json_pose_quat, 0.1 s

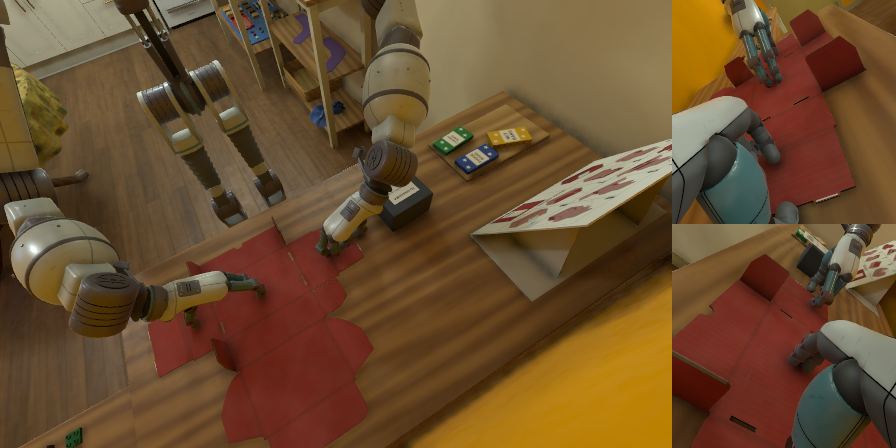R 606 -151 14, 7 1 -100, 7 100 1, 119, tips 17 -22 147, 29 136 149, 5 138 148. L 618 162 2, 2 -9 -100, -17 98 -9, 30, tips 23 -23 134, 24 -94 136, 9 -54 93. Base. Camera 952 35 688, -49 18 -85, 50 86 -11
{"right": {"position": [0.606, -0.151, 0.014], "rotation": [0.034, 0.034, 0.999, 0.005], "gripper": 0.119, "thumb": [0.017, -0.022, 0.147], "index": [0.029, 0.136, 0.149], "middle": [0.005, 0.138, 0.148]}, "left": {"position": [0.618, 0.162, 0.002], "rotation": [0.005, -0.084, 0.995, -0.045], "gripper": 0.030, "thumb": [0.023, -0.023, 0.134], "index": [0.024, -0.094, 0.136], "middle": [0.009, -0.054, 0.093]}, "base": [0.000, 0.000, 0.000]}

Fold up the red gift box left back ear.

{"right": {"position": [0.605, -0.151, -0.006], "rotation": [0.025, 0.035, 0.999, -0.004], "thumb": [0.022, -0.019, 0.148], "index": [0.030, 0.136, 0.149], "middle": [0.006, 0.140, 0.149]}, "left": {"position": [0.615, 0.159, -0.004], "rotation": [0.002, -0.089, 0.995, -0.054], "gripper": 0.031, "thumb": [0.025, -0.023, 0.137], "index": [0.024, -0.094, 0.137], "middle": [0.009, -0.054, 0.092]}}
